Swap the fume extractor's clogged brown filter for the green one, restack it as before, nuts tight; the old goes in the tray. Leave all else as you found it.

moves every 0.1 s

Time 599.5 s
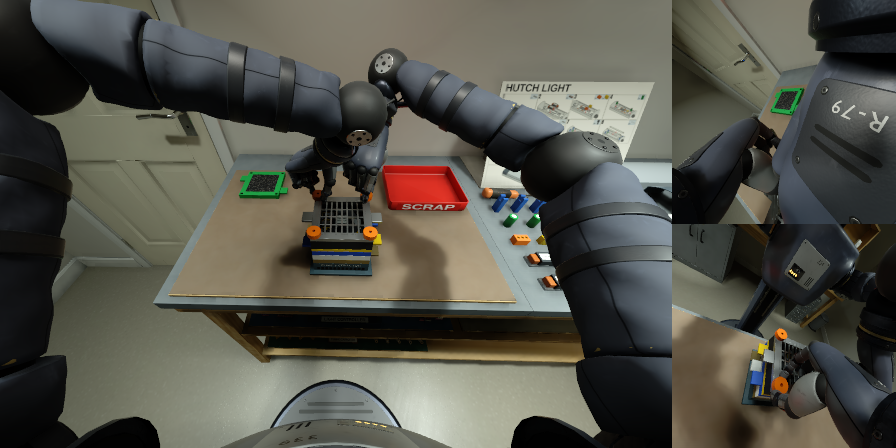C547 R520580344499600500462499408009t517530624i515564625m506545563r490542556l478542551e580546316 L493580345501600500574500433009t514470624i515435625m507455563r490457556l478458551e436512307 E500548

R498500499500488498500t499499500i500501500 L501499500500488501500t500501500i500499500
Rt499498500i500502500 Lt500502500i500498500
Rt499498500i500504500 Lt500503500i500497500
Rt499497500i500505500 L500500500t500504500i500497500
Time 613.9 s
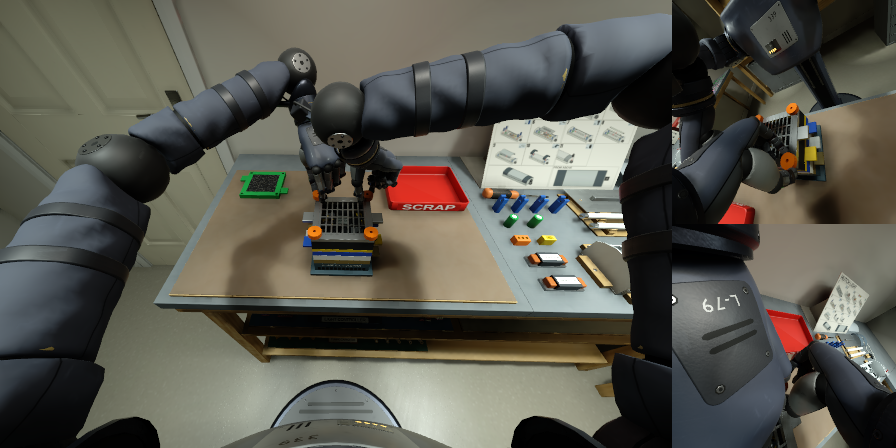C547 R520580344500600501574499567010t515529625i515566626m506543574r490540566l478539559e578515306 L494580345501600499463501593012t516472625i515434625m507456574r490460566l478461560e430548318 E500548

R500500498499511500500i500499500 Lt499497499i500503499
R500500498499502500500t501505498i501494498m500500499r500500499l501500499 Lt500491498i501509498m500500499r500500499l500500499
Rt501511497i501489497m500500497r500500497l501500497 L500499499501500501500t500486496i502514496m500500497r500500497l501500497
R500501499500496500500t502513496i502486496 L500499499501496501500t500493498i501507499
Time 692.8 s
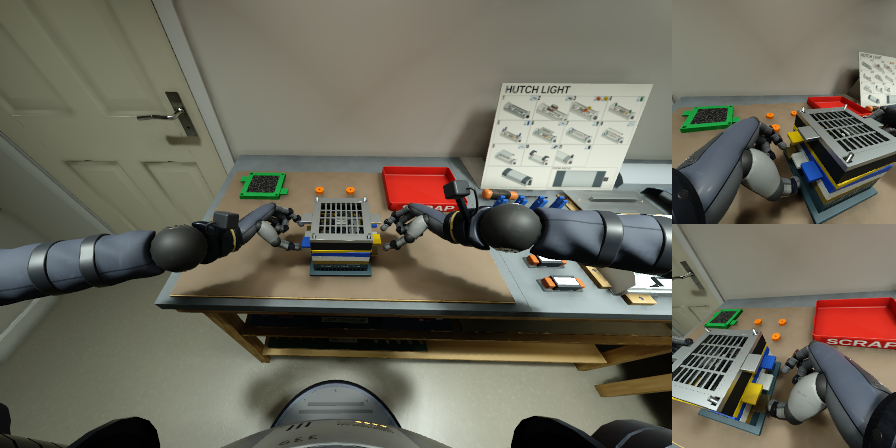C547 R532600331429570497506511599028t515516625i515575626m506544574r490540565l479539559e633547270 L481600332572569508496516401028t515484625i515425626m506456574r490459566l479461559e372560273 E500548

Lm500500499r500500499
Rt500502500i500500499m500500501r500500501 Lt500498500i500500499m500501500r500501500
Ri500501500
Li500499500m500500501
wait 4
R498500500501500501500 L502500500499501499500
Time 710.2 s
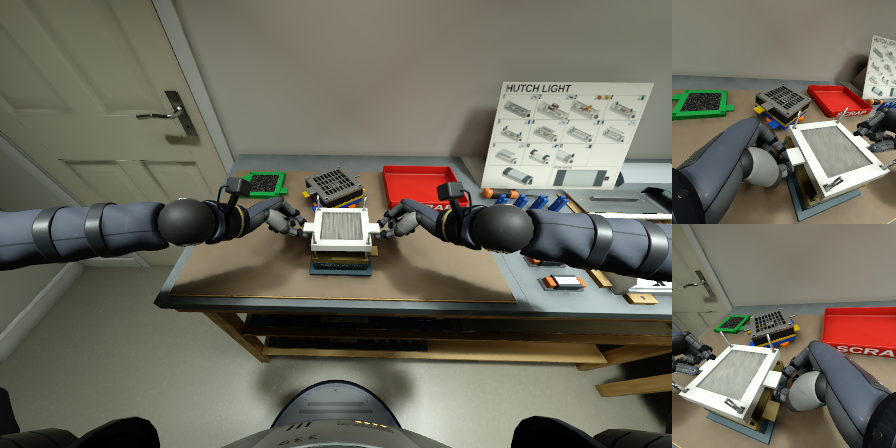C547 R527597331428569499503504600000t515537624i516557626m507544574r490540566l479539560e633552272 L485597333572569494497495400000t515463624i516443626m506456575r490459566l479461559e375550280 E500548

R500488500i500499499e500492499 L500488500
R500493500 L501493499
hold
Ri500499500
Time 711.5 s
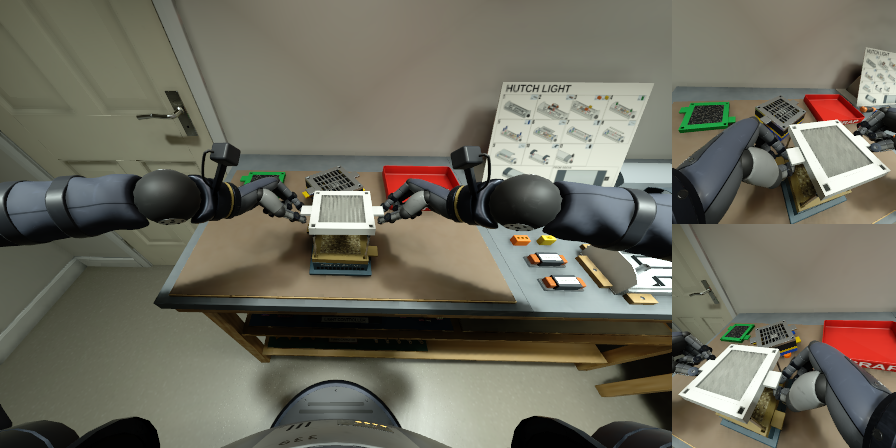C547 R527583331428569499503504600000t515537624i516557626m507544574r490540566l479539560e633547271 L485583332572569494497495400000t515463624i516443626m506456575r490459566l479461559e375543279 E500548

R500477508501497500500i500499499 L500476502501496500500
R500478517501493500500 L500477506501493500500
R499483530501490500500 L501482514501490501500
R499489540501488500500i500501501 L501490521501488501500e510490513
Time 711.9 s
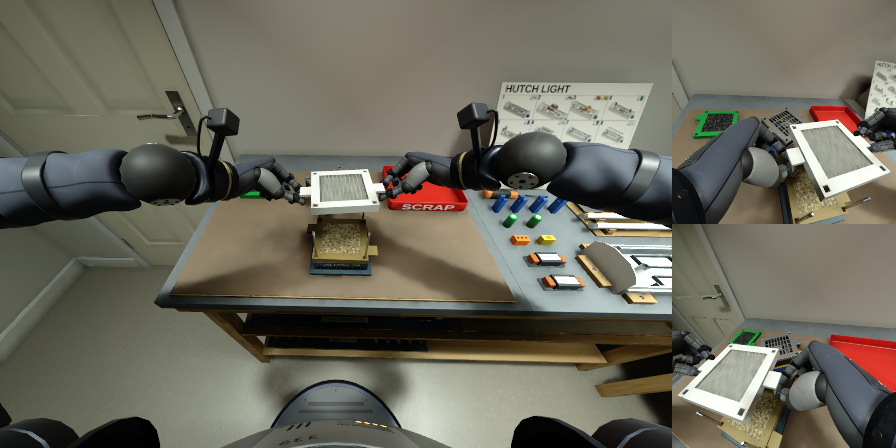C547 R527575341428569492492503600000t515537624i516556625m507544574r490540566l479539560e631543274 L485575337572570504509497400000t515463624i516443626m506456575r490459566l479461559e377540280 E500548

R499497545501488501500 L502496525502488500500e512493515
R498502544502488501500 L502501526502488500500
R497508542502488501500 L502508523501488501500
R497514541502488501500e478517531 L503513521501488501500
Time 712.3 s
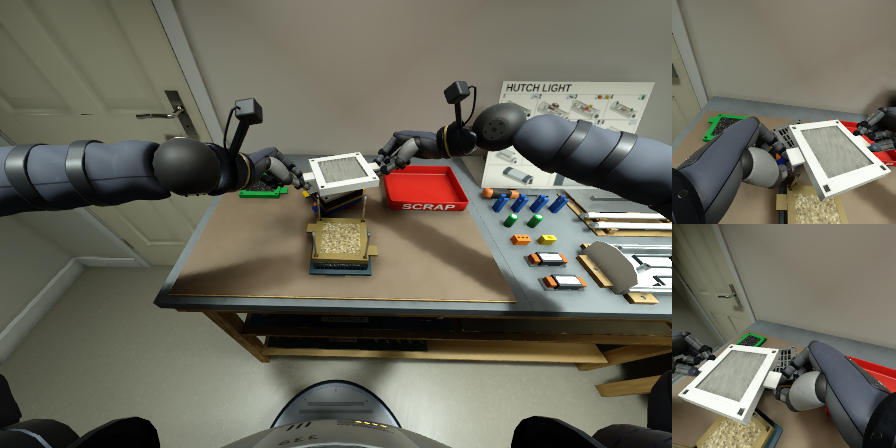C547 R526576360430569480473501596000t515537624i516557626m507544574r490540566l479539560e623546286 L486576348569570518527499404000t515463624i516443626m506456575r490459566l479461559e382538287 E500548

R497519539502488501500 L504518519502488501500t500499500
R497522536502488501500 L504522518502488501500
R497525533502489501500t499500500 L504524515502488501500t501499500
R497525531502489501500 L504524513501488501500e519511520
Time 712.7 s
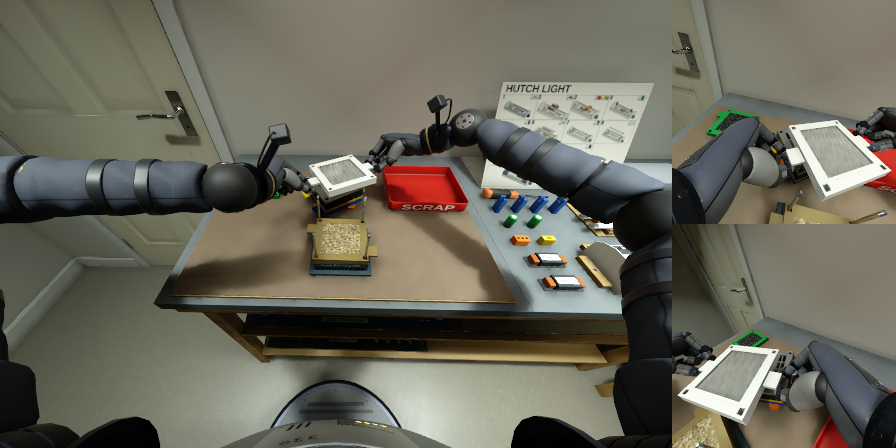C547 R525587375434568469456498590000t515537624i516557626m507544574r490540566l479539560e612557299 L487586356563570532544502410000t515463624i516443626m506456575r490459566l479461559e390542296 E500548

R497525523502492500500 L503524510501491500500e517511516
R498523516501495500500 L502522508501495500500e512512511
R499518509t501500500 L501518505e506510506
R500514504 L500514502500499500500
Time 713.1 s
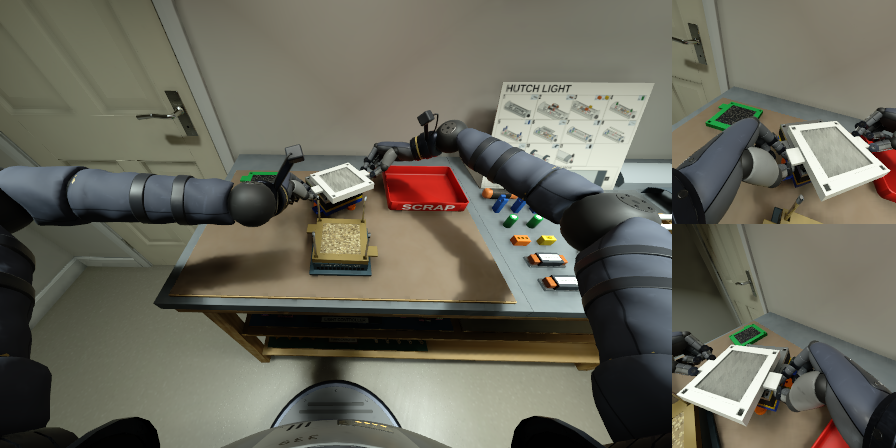C547 R524596381436568465450497586000t515537624i516557626m507544574r490540566l479539560e602564306 L488595360561570537550503413000t515462624i516443626m506456575r490459566l479461559e395547302 E500548

R501507501 L500508501
hold
hold
L500499499
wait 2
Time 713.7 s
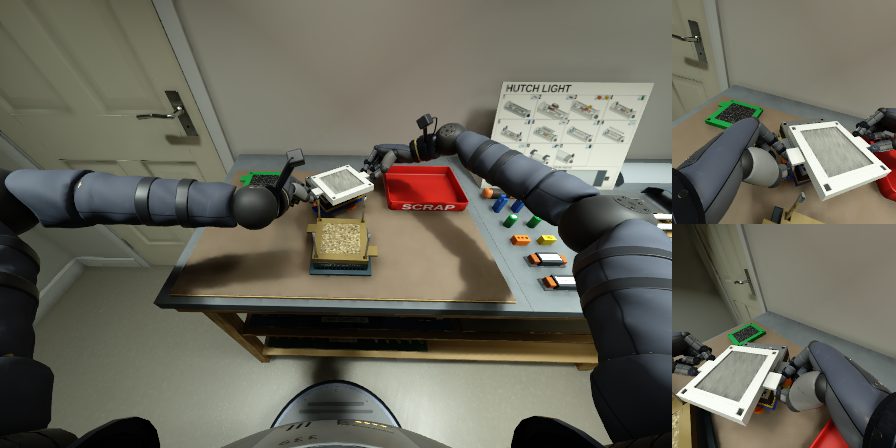C547 R525597381436568465450497587000t515537625i516557626m507544574r490540566l479539560e602565306 L488596360561570537550503414000t515462624i516443626m506456575r490459566l479461559e395548302 E500548

R500503501503500501500 L500504500503500502500
R500506501506500502500 L500508500505500502500
R500507501 L500508500504500501500
R500506500502500501500 L500506501
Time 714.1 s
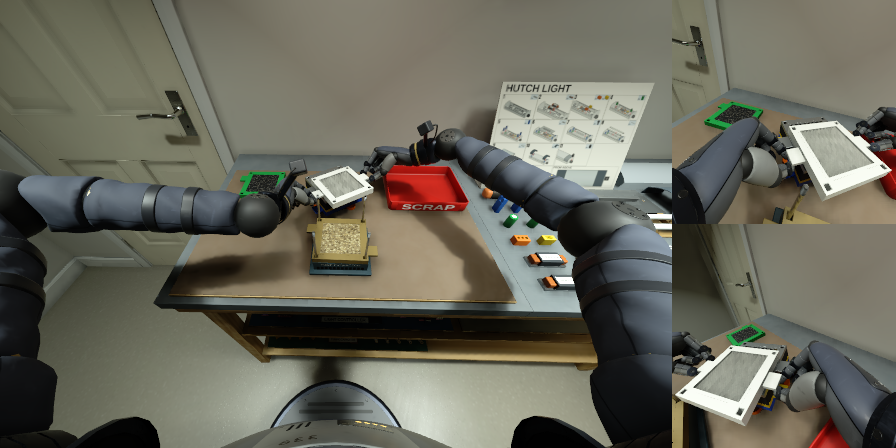C547 R525599382435569469450492586000t515537625i516557626m507544574r490540566l479539560e602567305 L488599360559569541550508414000t515462624i516443626m506456575r490459566l479461559e396551303 E500548

R500503501 L499504500501499501500
R502501501 L498503499
R504501502 L497501497500500500500
R505500503 L495500496
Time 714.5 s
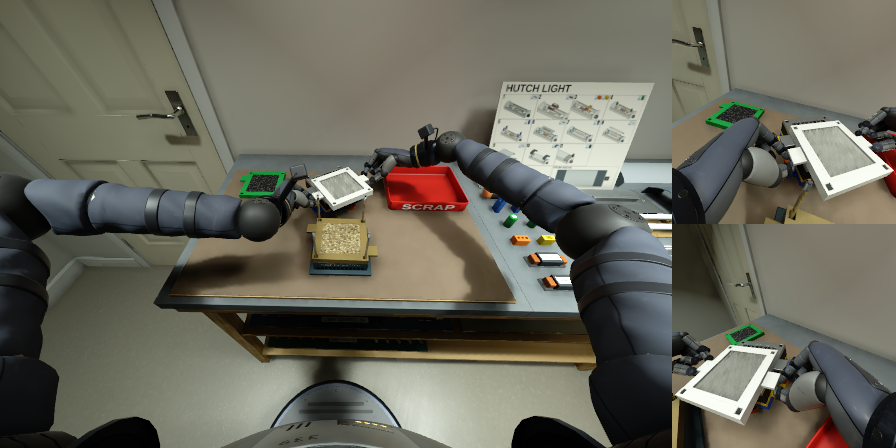C547 R525600382434569469450491586000t515537625i516557626m507544574r490540566l479539560e602568305 L487600360559569542551509414000t515462624i516443626m506456575r490459566l479461559e395552303 E500548

R506498503 L493498496
R507496503 L493496496
R505497502 L495496497
hold
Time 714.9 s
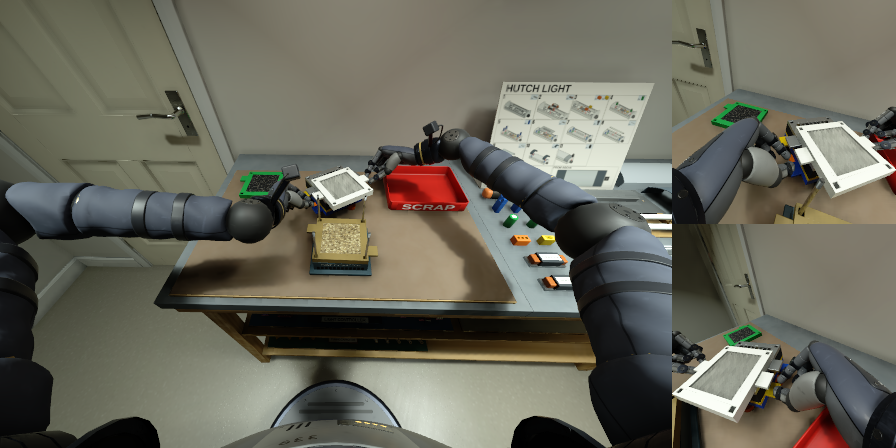C547 R528599384434569469450491586000t515537625i516557626m507544574r490540566l479539560e602568305 L484599358559569542551509414000t515462624i516443626m506456575r490459566l479461559e393551300 E500548

hold
hold
R506492501e502492501 L498497498
R511484498500501499500 L496495496500501500500e494494495
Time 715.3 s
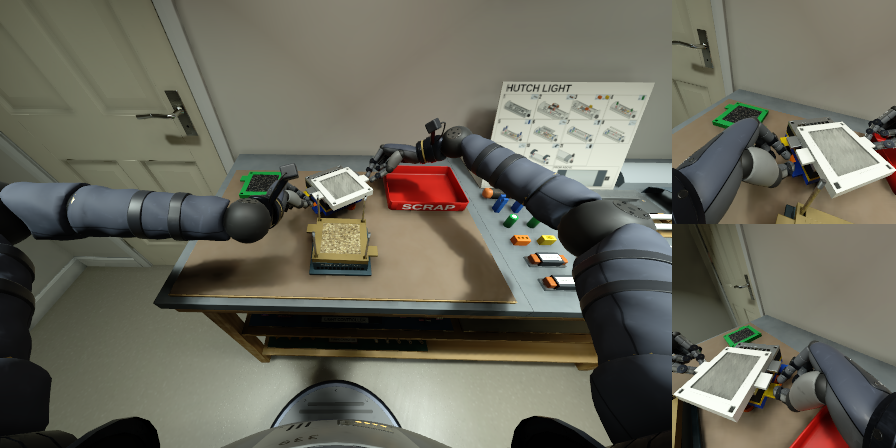C547 R530597384434569470450491586000t515537625i516557626m507544574r490540566l479539560e603567305 L484598358559569542550509414000t515462624i516443626m506456575r490459566l479461559e392551300 E500548

R510479486502505494500 L495493494498505503500e492488492
R505480470504510490500t500497500i500503500 L494492492496509505500t500504500i500497500e489484488
R500483457504512488500t500488500i499512499 L495490489495510505500t500513500i499488500
R496488450503512488500t500484500i499516500 L496491487495511506500t500516500i499484500
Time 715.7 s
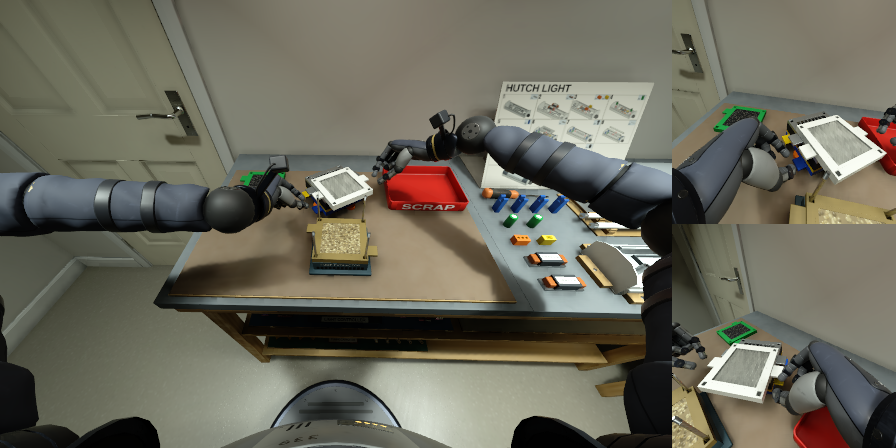C547 R531590370442580482463493592009t515530625i516564625m507544575r490540566l479539560e616555296 L482595354558575530538507408009t515470624i515436626m506456575r490459566l479461559e388545296 E500548

R493493448502511488500i499512500 L499495485496511507500
R492497448502511488500 L501497483496511506500
R493500448501511488500t500498500 L503498483496511506500
R493501448500512488500 L504500484496511507500
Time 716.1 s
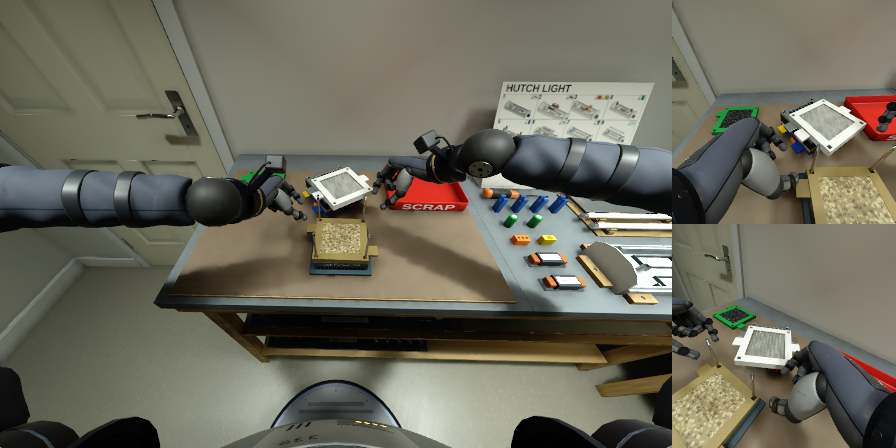C547 R529589351453588493476495597022t515521624i515572626m507544575r490540566l479539560e624541285 L482594347555582517524504403022t515479624i515427626m506456575r490459566l479461559e385540292 E500548

R493503450500512488500e500485496 L505502485496511507500
R493506452500511488500e493485504 L505503488497511507500
R493510458499511487500e485485514 L505504491498511508500
R493513467498511488500e478486522 L505505494498510507500
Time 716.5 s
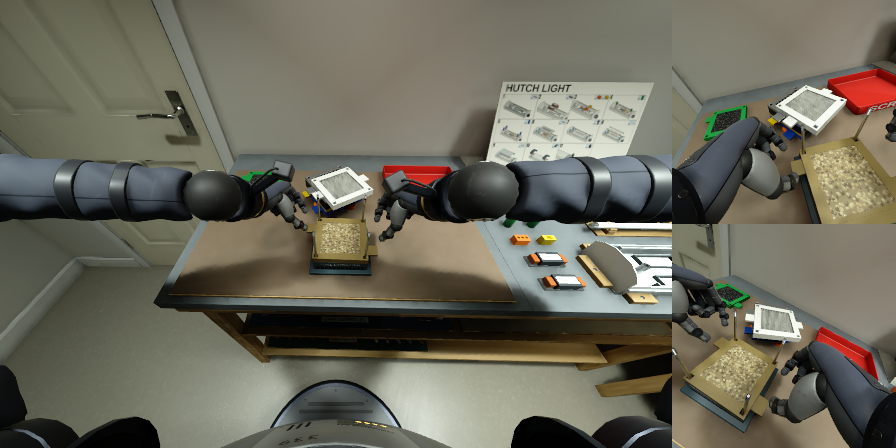C547 R527592329471596500495498600022t515521625i515572626m507544575r490540566l479539560e621535286 L484596340546589504505502400022t515479624i515427626m506456575r490459566l479461559e387536292 E500548

R494515479499509491500 L504506497498508505500
R495515488499505494500 L503505499499505503500
R497509495499502497500 L502503500499502502500
hold
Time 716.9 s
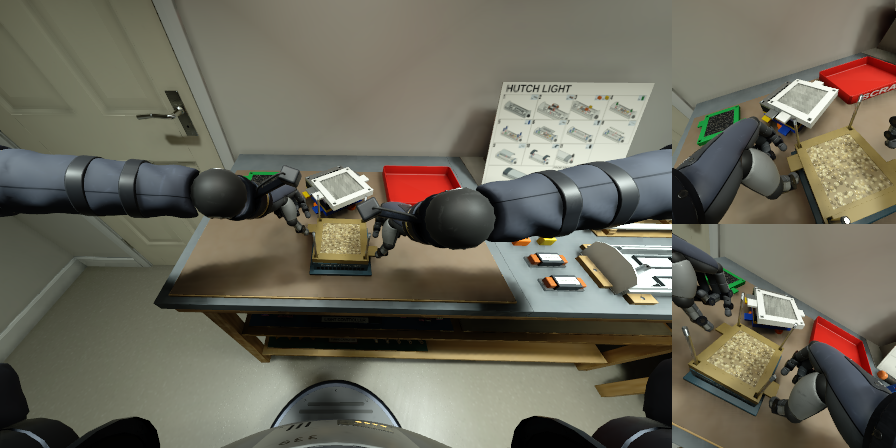C547 R525597324479598501502499600022t515521625i515572626m507544575r490540566l479539560e614533293 L485598340542591499498500400022t515479624i515427626m506456575r490459566l479461559e389535293 E500548

L500500500500500500500
R500500499
L500500500
R500500500
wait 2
